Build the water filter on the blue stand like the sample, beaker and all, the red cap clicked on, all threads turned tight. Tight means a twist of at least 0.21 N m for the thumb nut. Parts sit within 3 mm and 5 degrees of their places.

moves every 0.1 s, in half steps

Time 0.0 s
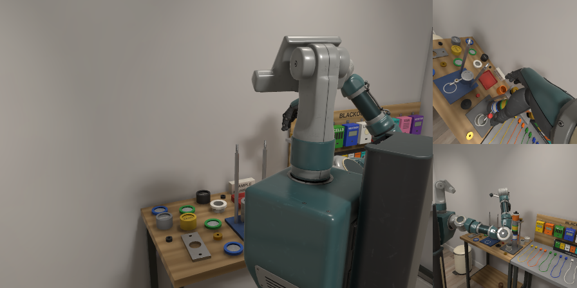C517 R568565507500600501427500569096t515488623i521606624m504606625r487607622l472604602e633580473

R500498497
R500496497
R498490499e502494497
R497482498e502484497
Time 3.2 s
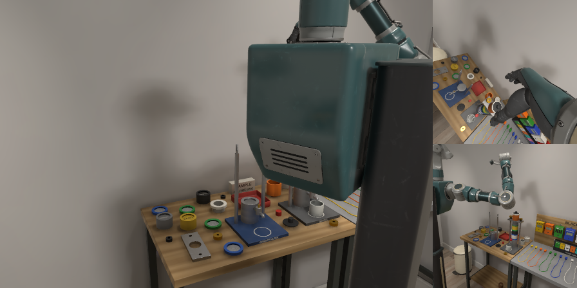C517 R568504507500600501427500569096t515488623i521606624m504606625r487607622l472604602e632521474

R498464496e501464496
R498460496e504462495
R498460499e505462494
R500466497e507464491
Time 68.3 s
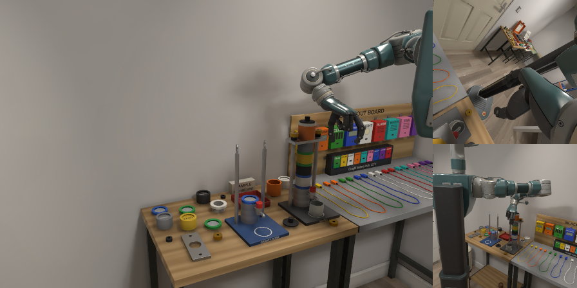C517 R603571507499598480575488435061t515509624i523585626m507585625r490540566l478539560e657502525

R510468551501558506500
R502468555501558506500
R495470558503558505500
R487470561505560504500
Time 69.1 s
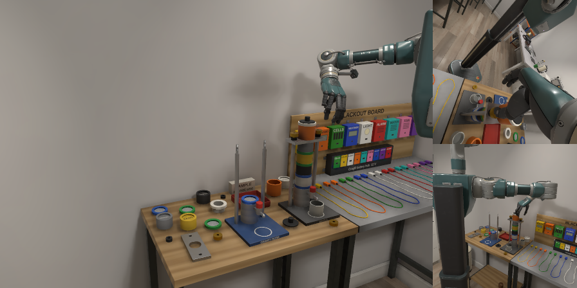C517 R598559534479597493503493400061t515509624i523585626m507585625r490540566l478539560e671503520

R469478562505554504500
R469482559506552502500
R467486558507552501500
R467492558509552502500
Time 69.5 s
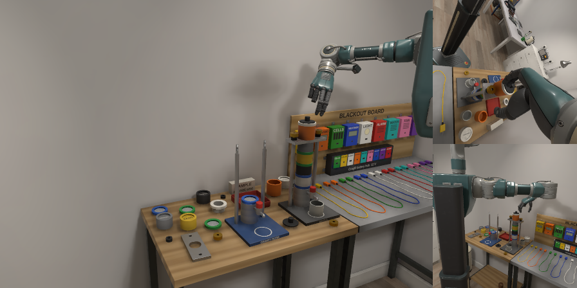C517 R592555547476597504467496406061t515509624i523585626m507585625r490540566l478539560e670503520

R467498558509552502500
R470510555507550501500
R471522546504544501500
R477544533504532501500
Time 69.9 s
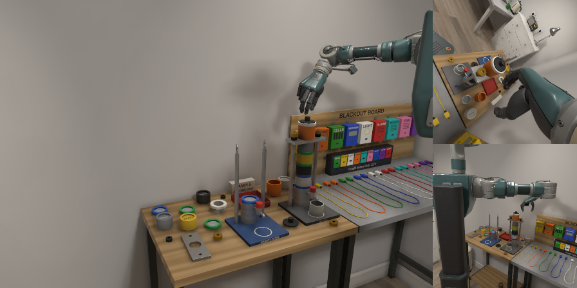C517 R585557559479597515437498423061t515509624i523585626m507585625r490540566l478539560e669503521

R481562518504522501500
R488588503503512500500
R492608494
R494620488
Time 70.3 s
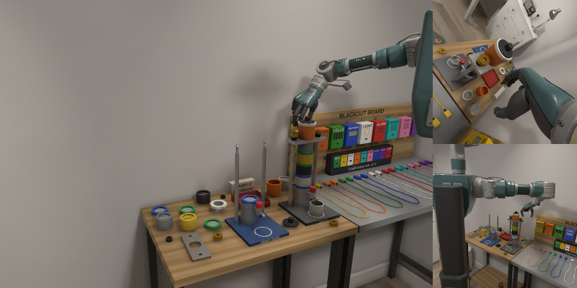C517 R582573562481597518429499430061t515509624i523585626m507585625r490540566l478539560e665505522

R493620487
R493612487e450512519
R494604488502500501500
R495594491
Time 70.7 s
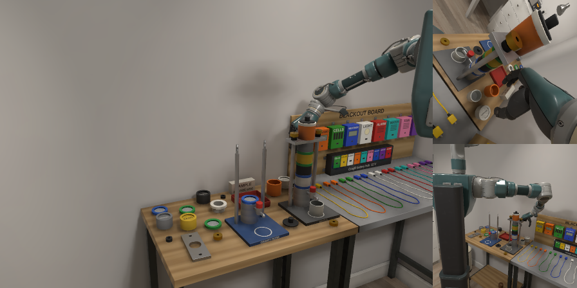C517 R580597561481596518429499430061t515509624i523585626m507585625r490540566l478539560e656508525

R497594488
R494590488
R493588489
R495582491
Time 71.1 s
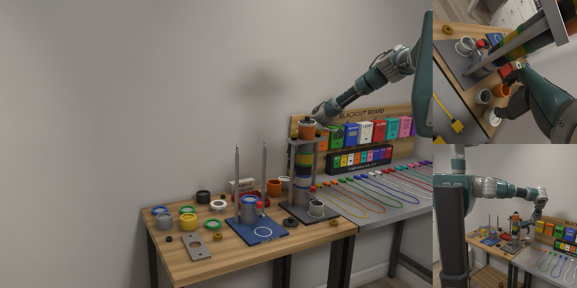C517 R579616559481597518428499430061t515509624i523585626m507585625r490540566l478539560e647516527

R496574492
R498556493
R499538494
R501518496
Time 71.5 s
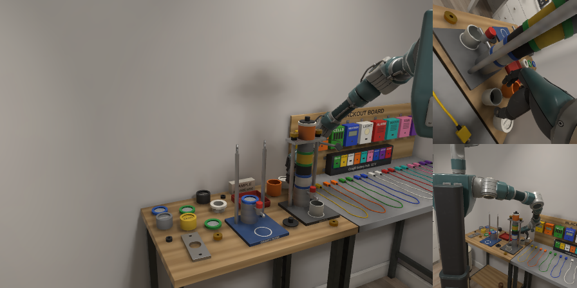C517 R578629559481597518428499430061t515509624i523585626m507585625r490540566l478539560e640525526

R501506496
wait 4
R500496497
hold
hold
hold
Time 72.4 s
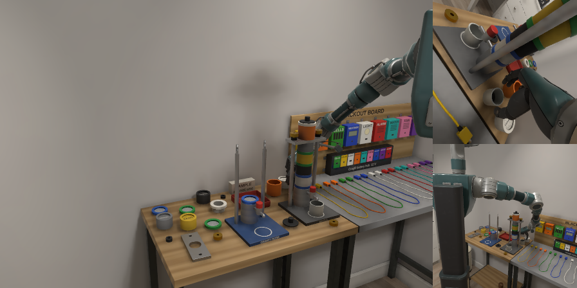C517 R578630559481596518428499430061t515509624i523585626m507585625r490540566l478539560e640526526

R501510498502500501500
R501524498503502500500
R500534497
R500530497
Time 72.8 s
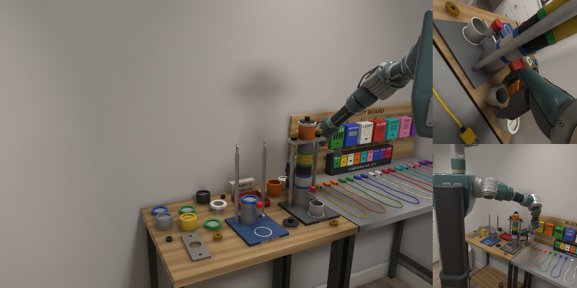C517 R578635559481596519428500431061t515509624i523585626m507585625r490540566l478539560e638529525

R501518496
R501504496
hold
hold
Rt500506500i500495500m500495500
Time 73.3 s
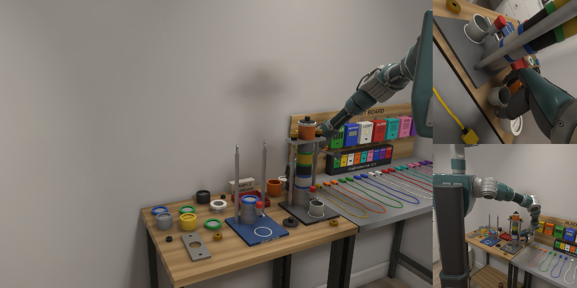C517 R578637559481596519428500431061t515509624i523585626m507585625r490540566l478539560e637531524

hold
Rm500495500
Rt500504500i500495500m500495500
Rt500504500i500495500m500495500
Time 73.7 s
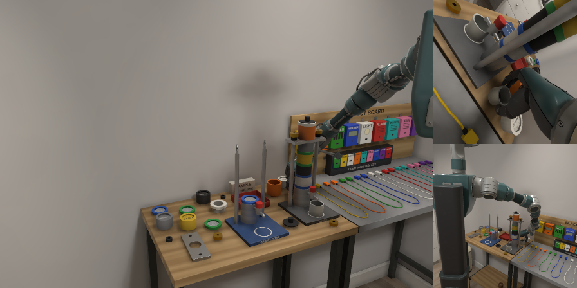C517 R578637559481596519428500431048t515515624i523578626m507578625r490540566l478539560e637531524

Ri500495500m500495500
Rt500504500i500495500m500495500
Rt500499500i500495500m500495500
Rt500501500i500499500m500499500
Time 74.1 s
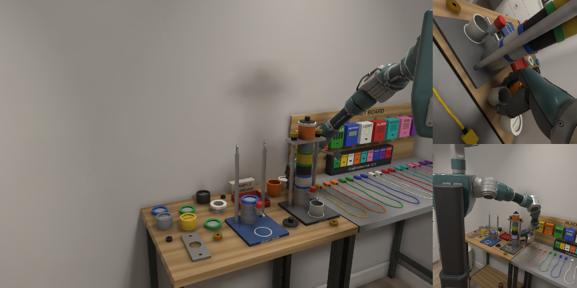C517 R578637559481596519428500431043t515515624i524573626m507574626r490540566l478539560e637531524

Rt500507499i500498499m499498499r500500499l501500499
Rt501514498i500497499m499497499r500500497l501500497
Rt501516498i499494499m500494498
R500494497t501514498m500493498r500500497l501500497
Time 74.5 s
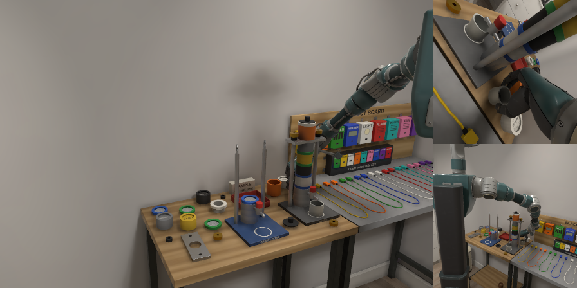C517 R578637559481596519428500431041t515519624i524574625m506575625r490540563l479539557e637531524

R500484497t501514498i499492499m500491498r500500497l501501497
R501476498
R502470497t500514498m500492498r500500497l500500498e507478508
R504464498r500500497l500500498
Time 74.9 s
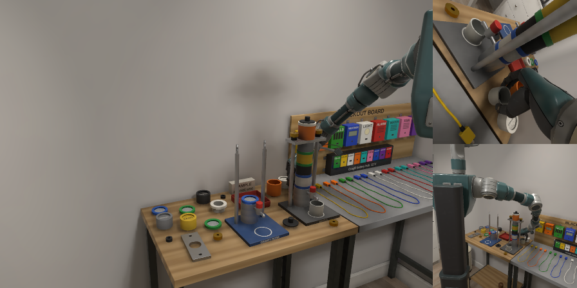C517 R578632559481596519428500431041t515518624i523573625m506574625r490540560l479539554e639528525

R504452501
R506440502
R508428503r500501498l500501499
R508420503
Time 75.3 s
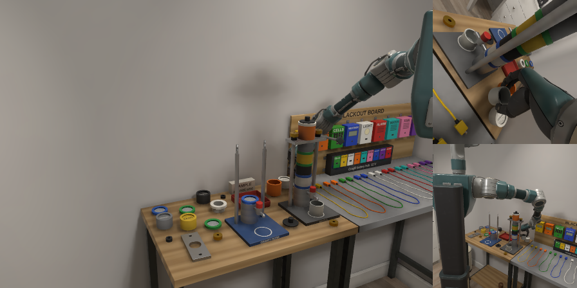C517 R579620560481596520428500431041t515518624i523573625m506574625r490540558l479540552e644519527

R508418503
R508418503r499501499l500501499
R508414506
R508410506
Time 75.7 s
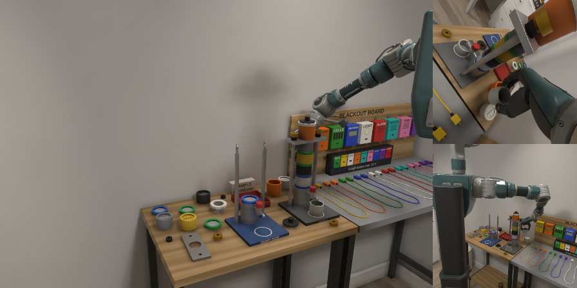C517 R581603562481596520428500431041t515518624i523573625m506574625r490541557l478541551e653511526

R509406505r500502499
R509398505
R511386506500498500500
R513378503500494500500
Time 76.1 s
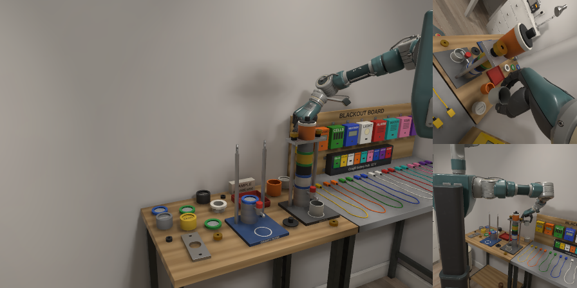C517 R583582563480596520429500430041t515518624i523573625m506574625r490543556l478541551e662505523

R519376495498488499500
R526386480498478499500
R533402465500468500500
R540426450500458500500
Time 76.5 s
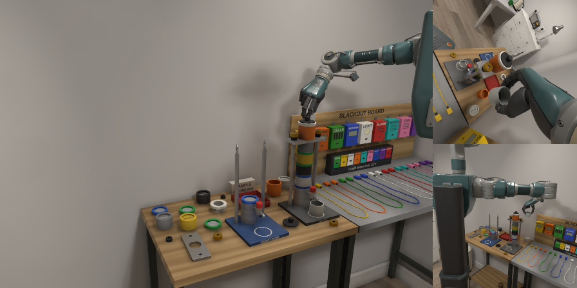C517 R589560559477596517442500419041t515518624i523573625m506574625r490543556l478541551e670504520

R544448438497450500500
R544468428497444500500
R543484422498440499500
R539496418500438500500
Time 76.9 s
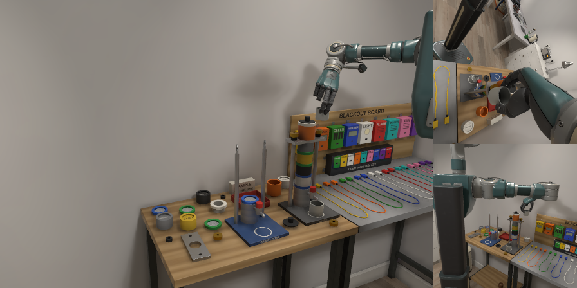C517 R598554545473596508476501403041t515518624i523573625m506574625r490543556l478541551e675504517

R533504416500438500500
R524510415497438500500
R514514411497438500500
R501518409498438499500
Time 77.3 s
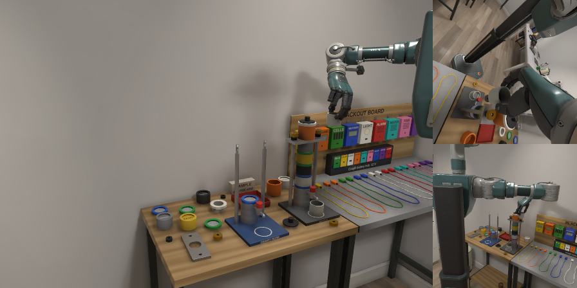C517 R602557528472596497519502402041t515518624i523573625m506574625r490543556l478541551e677505516

R489524405500440500500
R473530402500440500500
R455538399498440499500
R441542403498440499500
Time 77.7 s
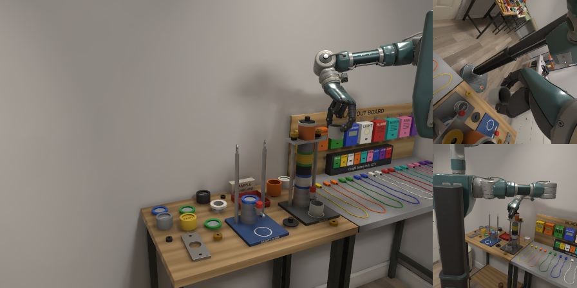C517 R595564508477596486558502418041t515518624i523573625m506574625r490543556l478541551e669504521

R431546413500440500500
R427546425499440502500
R428546433499440502500
R428544443499442502500
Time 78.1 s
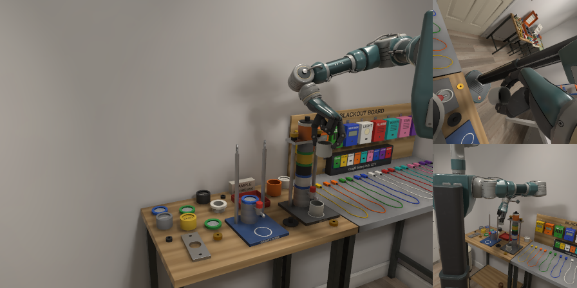C517 R581573493484596478586502449041t515518624i523573625m506574625r490543556l478541551e643505528

R427544450500442500500
R427544457502440501500
R426544462502440501500
R425542466499440502500e350462468
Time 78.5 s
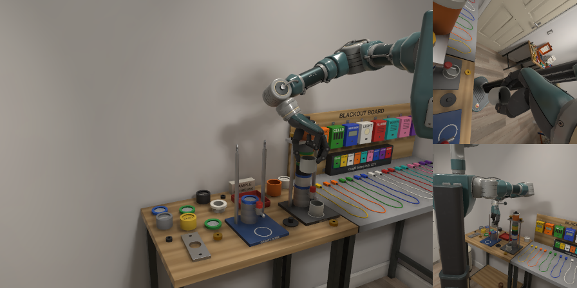C517 R566583485495596474599503489041t515518624i523573625m506574625r490543556l478541551e616509527

R425544469500440500500e354460456
R423542475503442502500
R428550469502442501500
R430550473500444503500
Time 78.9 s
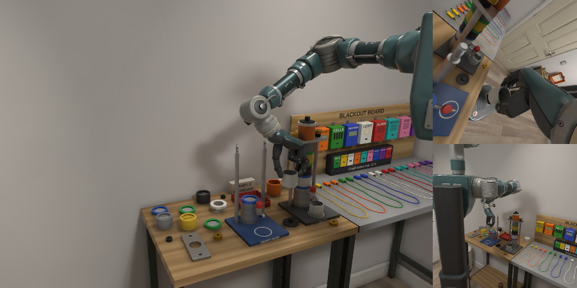C517 R551592479505597474595503530041t515518624i523573625m506574625r490543556l478541551e589506517

R434554474500446500500
R441556474500452500500
R452560477502462501500
R470568486500474503500
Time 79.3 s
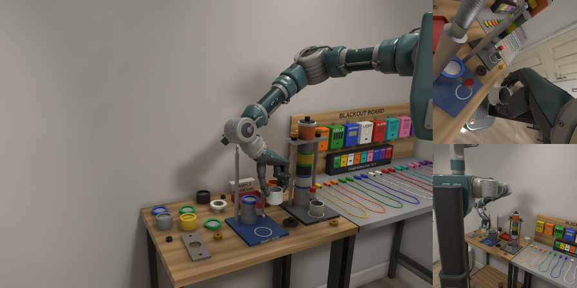C517 R540604475513597477582503558041t515518624i523573625m506574625r490543556l478541551e574514505

R487574494
R500578497
R502578497502500501500
R502574497e499558476
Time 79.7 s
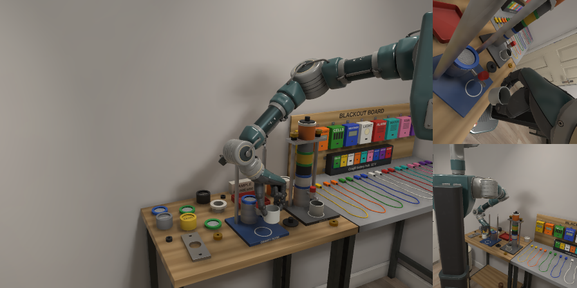C517 R539620475513597478580503560041t515518624i523573625m506574625r490543556l478541551e571524500

R501568498e505558478
R504556498e505548481
R504544498
R501528498
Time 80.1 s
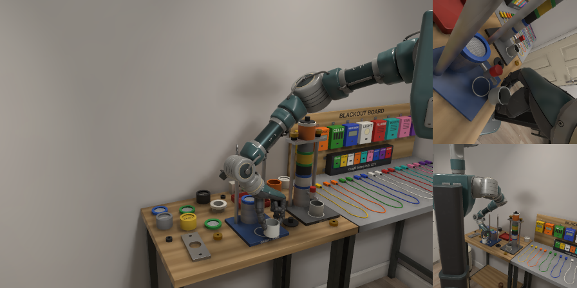C517 R540631475513597478580503560041t515518624i523573625m506574625r490543556l478541551e572533496

hold
R500502497
hold
hold
R497502508
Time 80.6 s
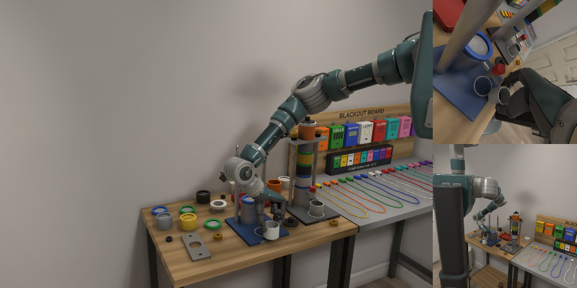C517 R540632475513597478580503560041t515518624i523573625m506574625r490543556l478541551e572535495

R492506517
R489506524
R486502524
R487498526
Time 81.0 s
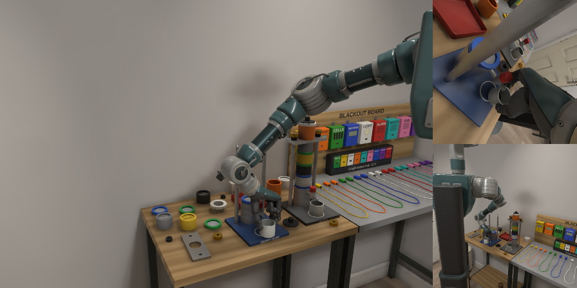C517 R537633480513597478580503560041t515518624i523573625m506574625r490543556l478541551e571535495

R489500524
R490504523
R490506515
R495504506
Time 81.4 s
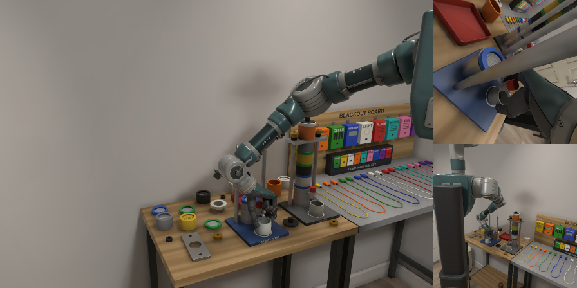C517 R535634485513597478580503560041t515518624i523573625m506574625r490543556l478541551e571536494

hold
R501500498
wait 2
Rt501508499i499496499m500496499
Rt501500500i500501500m500499500
Rt500499500m500501500
Rt500499500i500502500m500502500
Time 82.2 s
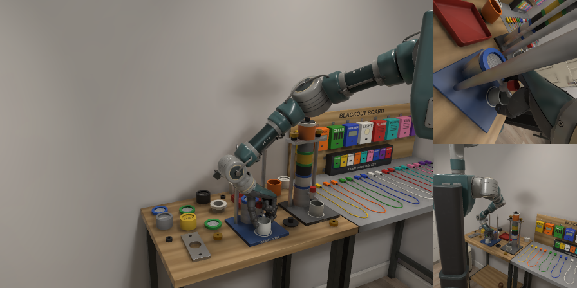C517 R535634485513597478580503560044t514516625i523574625m506575626r490543556l478541551e571536493

Rt500498500i500502500m500503500
Rt500498500i500503500m500503500
Rt500492500i500509500m500508500r500499504l500499502
Rt501491500i500511500m500510500l501498505
Rr500498507
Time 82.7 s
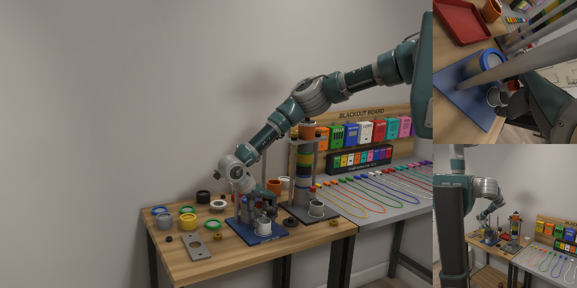C517 R535634485513597478580503560059t514510625i523583626m506583626r490542559l478540553e571536493

Rr500500504l500499502
Rt500499500r500500503l500500502
Rr500500502
Rr500500502
Rl500500502
Rr500499501
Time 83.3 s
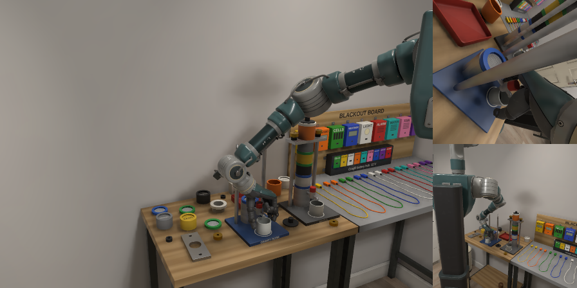C517 R535634485513597478580503560066t515506625i523587625m506587626r490541565l478539558e571536493

Rr500499501
R501490498r500499501l501500501
R501474498
R501456498
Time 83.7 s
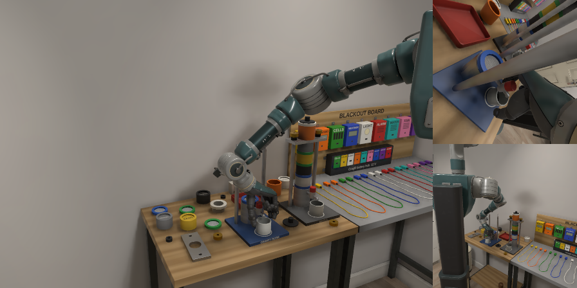C517 R535631485513597478580503560066t515506625i523587625m506587626r490540566l479539559e571535495

R503442500
R503434500
R504430501
R506426499
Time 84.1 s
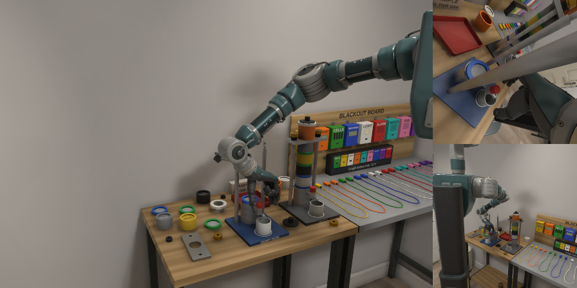C517 R535618485512597478580503560066t515506625i523587625m506587626r490540566l479539559e573526501

R504420501
R504410501
R504400501
R508398503
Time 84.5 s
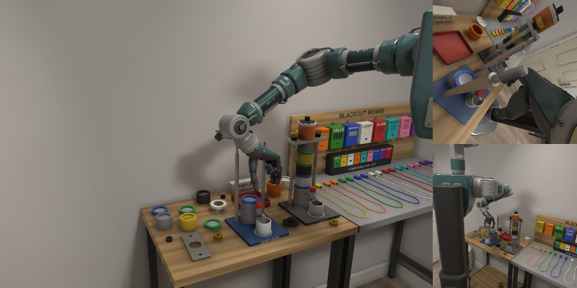C517 R536599486512597478580504560066t515506625i523587625m506587626r490540566l479539559e576515507

R506408502498502499500
R509426505498510499500
R514444508498524499500e519466518
R520454516497540498500e524460521
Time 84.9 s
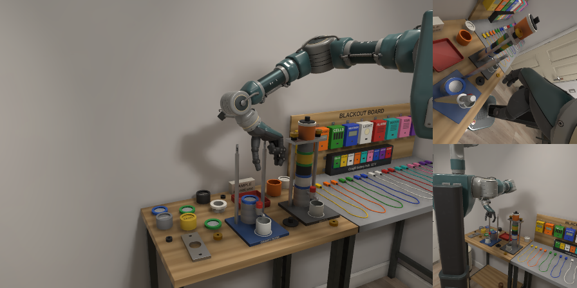C517 R539585488510597476586504551066t515506625i523587625m506587626r490540566l479539559e580506511

R525452523497552498500
R529450525495558496500
R531450525494560498500e557484535
R530450526496562499500e562482534
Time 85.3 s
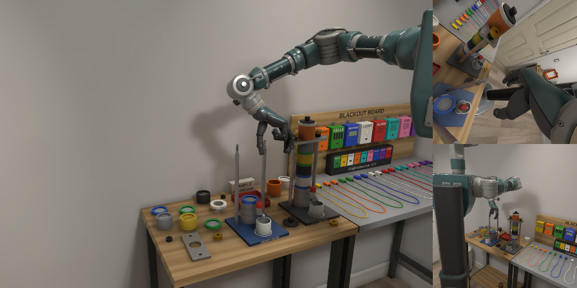C517 R544575493500595470599504513066t515506625i523587625m506587626r490540566l479539559e590500518

R529450525496562499500e566482532
R529454525496560499500e571488530
R528460529494560501500e575492528
R525466533494560501500e573496524
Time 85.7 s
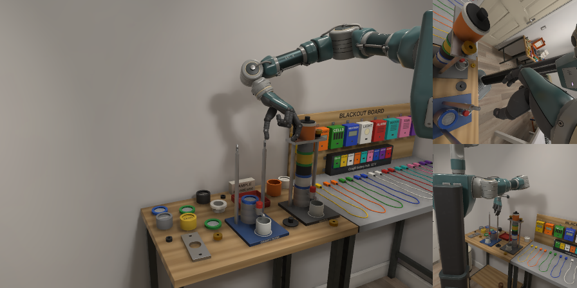C517 R549566500487594469595503470066t515506625i523587625m506587626r490540566l479539559e604497524

R523470536496560502500e571496520
R524474537496560502500e570498517
R522476540496560502500
R521480542496560502500
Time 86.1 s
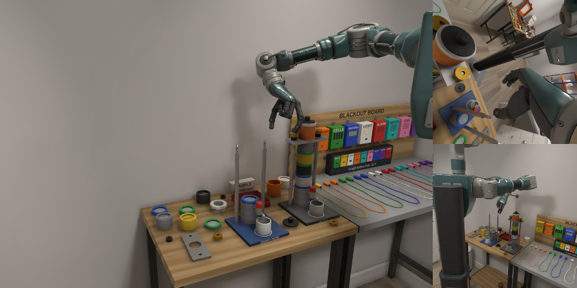C517 R553561508474593474575502434066t515506625i523587625m506587626r490540566l479539559e619496528

R518484545496560505500
R518488548496560505500
R519490550498562503500
R516492551499562504500
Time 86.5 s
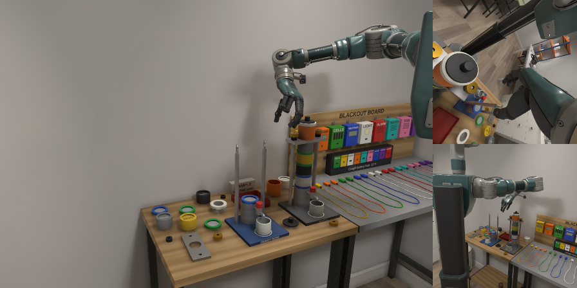C517 R556559519463591485540501408066t515506625i523587625m506587626r490540566l479539559e635498529

R515496552499562504500
R514498554499560504500
R512500556501560506500
R511502557501560506500
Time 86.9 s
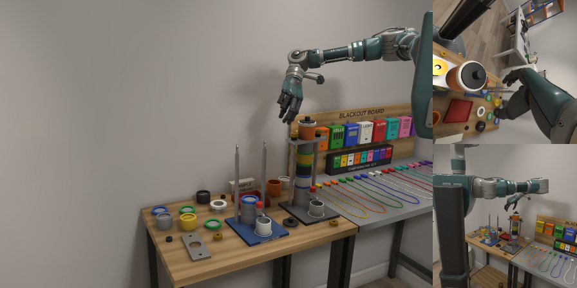C517 R558558532456590501499501400066t515506625i523587625m506587626r490540566l479539559e648500527

R511504557502562504500
R510504559502562504500
R510504559502560504500
R509508560503560505500
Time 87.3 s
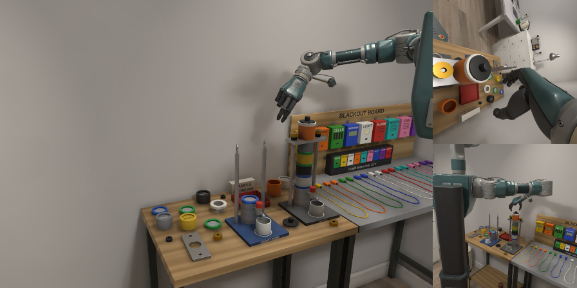C517 R560559545458589519457500410066t515506625i523587625m506587626r490540566l479539559e658502525

R506510563503562505500
R502514565505562504500
R500518568505560504500
R500530568505558504500
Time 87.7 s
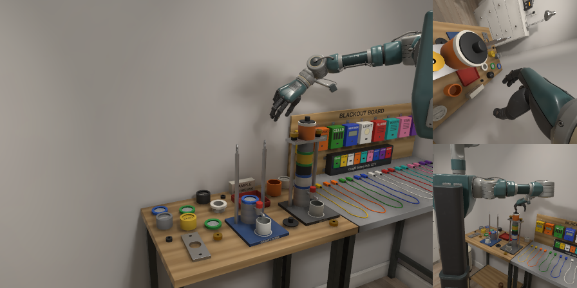C517 R560562560468587537423499436066t515506625i523587625m506587626r490540566l479539559e663503523

R500542568503554502500
R501560560504544501500
R507580549504534501500e473506512
R515598532504522501500e471512511
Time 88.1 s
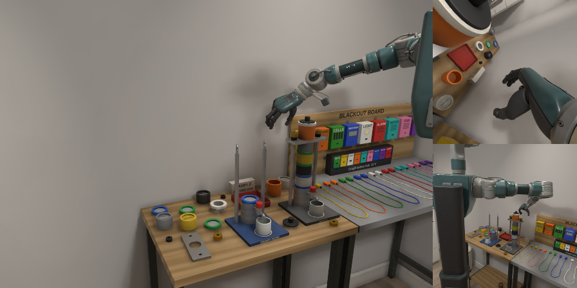C517 R561576573479586545408498460066t515506625i523587625m506587626r490540566l479539559e659504524

R522606517
R522604507
R522598502500500500500
R519590502
